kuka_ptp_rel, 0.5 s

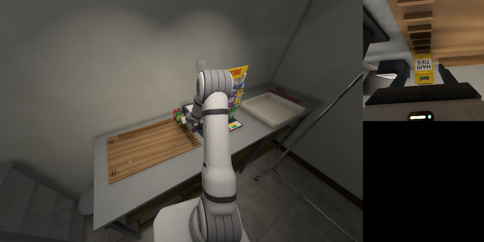R joints 11 36 113 124 20 -143, 696 -63 91, 69 15 -70, -21 98 0, 78. Torso joints 526. Base. Head -14 41. Camera 5 129 715, 73 -18 -66, -24 -97 0

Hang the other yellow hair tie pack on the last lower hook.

PTP_REL {A1 -1.08, A2 4.77, A3 -4.83, A4 0.48, A5 -0.76, A6 0.50}
GRIP(67.8)
